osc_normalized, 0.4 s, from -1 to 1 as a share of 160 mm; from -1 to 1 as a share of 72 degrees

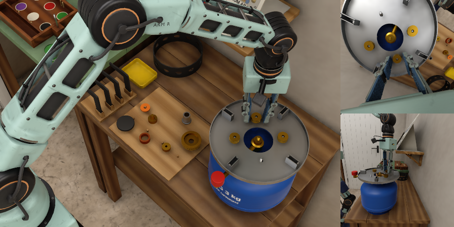R 594 -162 239, 0 0 -100, -70 72 0, 35. Camera -5 -518 1214, 38 43 -82, 73 -68 -2

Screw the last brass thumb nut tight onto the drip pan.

[-0.028, 0.034, 0.165, 0.000, 0.000, 0.051, 0.50]
